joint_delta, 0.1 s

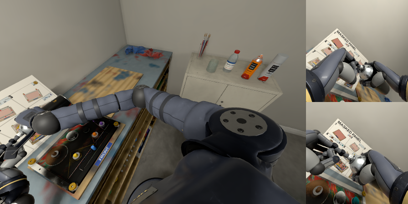R joints 68 3 -80 86 12 -60 64, 605 178 1072, 41 20 -89, 78 43 46, 32, tips 12 24 122, 19 75 124, 4 65 124, -12 70 121, -28 102 103. L joints 1 44 -27 114 108 34 8, 561 227 1096, 76 -64 9, -61 -75 -25, 0, tips 21 -44 81, 17 -51 125, 6 -43 75, -10 -40 66, -22 -39 60. Torso joints 789. Base. Head -40 49. Camera 111 -50 1498, 50 -42 -75, -64 -77 0

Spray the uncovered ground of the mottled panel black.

R500465493492488482503485t506526493i501485498m501496498r500497499l500500500 L482520515504485492531500t501500500i499496500m500500500r500500500l500500500 B500500500 E499500
